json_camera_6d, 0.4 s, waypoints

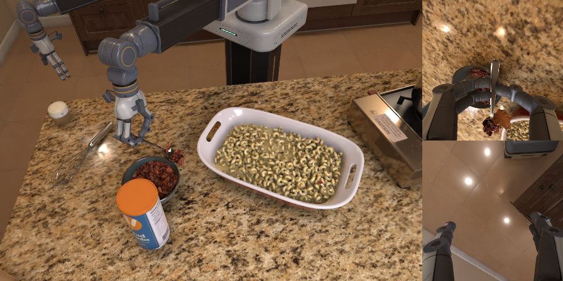R -633 -291 1385, 6 65 76, 75 47 -46, 126, tips 0 -75 146, 12 74 147, -12 74 147. L -193 -2 912, 6 78 62, 52 -55 65, 5, tips 0 13 130, 12 -9 131, -12 -9 131. Camera 1712, -6 -65 -76
{"right": {"position": [-0.633, -0.291, 1.385], "rotation": [0.655, -0.598, 0.462, 0.753, 0.467, -0.463], "gripper": 0.126, "thumb": [0.000, -0.075, 0.146], "index": [0.012, 0.074, 0.147], "middle": [-0.012, 0.074, 0.147]}, "left": {"position": [-0.193, -0.002, 0.912], "rotation": [-0.851, -0.281, 0.444, 0.522, -0.552, 0.650], "gripper": 0.005, "thumb": [0.000, 0.013, 0.130], "index": [0.012, -0.009, 0.131], "middle": [-0.012, -0.009, 0.131]}}

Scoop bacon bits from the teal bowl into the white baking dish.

{"right": {"position": [-0.633, -0.291, 1.385], "rotation": [0.655, -0.598, 0.462, 0.753, 0.467, -0.463], "gripper": 0.126, "thumb": [0.000, -0.075, 0.146], "index": [0.012, 0.074, 0.147], "middle": [-0.012, 0.074, 0.147]}, "left": {"position": [-0.142, -0.004, 0.896], "rotation": [-0.960, -0.065, 0.274, 0.252, -0.632, 0.733], "gripper": 0.000, "thumb": [0.000, 0.010, 0.128], "index": [0.012, -0.008, 0.130], "middle": [-0.012, -0.005, 0.128]}}
